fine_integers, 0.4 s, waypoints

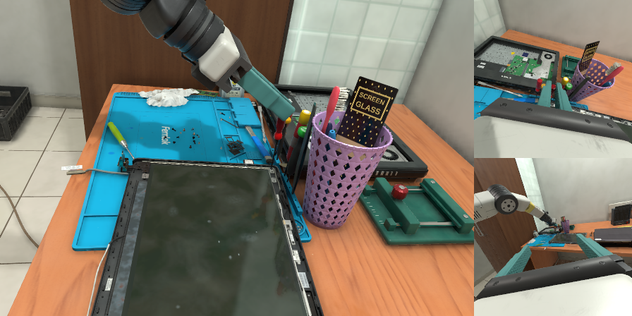R 562 -25 256, 30 95 -7, 95 -30 1, 110. L 803 685 123, 55 58 -59, 72 -69 0, 11. Camera 1042 243 343, -48 69 -54, 77 62 12
56198,-2454,25606,-14914,-10962,-13942,11000,80281,68541,12254,-23212,-9973,-11725,1091

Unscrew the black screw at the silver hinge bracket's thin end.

56210,-2433,25599,-14914,-10962,-13955,11000,80306,68562,12369,-25232,-6988,-12641,0
